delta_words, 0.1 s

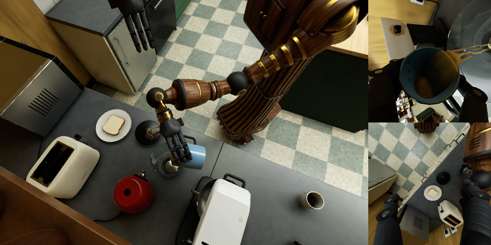R -181 439 554, 0 100 0, 35 0 -94, 126, tips 0 -75 145, 23 74 147, 0 74 147, -23 74 147. L -49 692 183, 36 55 -76, -18 83 52, 85, tips 0 50 145, 23 -49 147, 0 -52 147, -23 -51 147. Camera 974, -5 91 42, 100 6 0

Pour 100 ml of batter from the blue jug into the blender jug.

R right 1 away 1 tipaway 0 L left 1 up 1 away 1 tipright 2 close 15t500469496i500516499m500518499r500517499
